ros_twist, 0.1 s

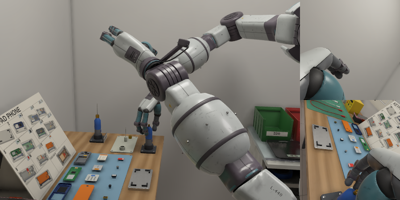R 633 -280 100, 0 -1 -100, 57 82 -1, 42, tips 22 27 153, 34 90 154, 9 89 155. L 633 107 515, 16 -99 0, -89 -14 -43, 119, tips 21 14 152, 30 -130 154, 6 -130 154. Base. Camera 423 1155 630, 14 -95 -27, -99 -15 2

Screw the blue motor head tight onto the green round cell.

right_twist: {linear: {x: 0.004, y: -0.002, z: 0.007}, angular: {x: -0.03, y: -0.05, z: 1.07}}
right_gripper: {position: 0.042}
right_thumb: {thumb_x: 0.000, thumb_y: 0.000, thumb_z: 0.000}
right_index: {index_x: 0.000, index_y: 0.000, index_z: 0.000}
right_middle: {middle_x: 0.000, middle_y: 0.000, middle_z: 0.000}
left_twist: {linear: {x: 0.000, y: 0.000, z: 0.000}, angular: {x: 0.00, y: 0.00, z: 0.00}}
left_gripper: {position: 0.119}
left_thumb: {thumb_x: 0.000, thumb_y: 0.000, thumb_z: 0.000}
left_index: {index_x: 0.000, index_y: 0.000, index_z: 0.000}
left_middle: {middle_x: 0.000, middle_y: 0.000, middle_z: 0.000}
cmd_vel: {linear: {x: 0.000, y: 0.000}, angular: {z: 0.00}}
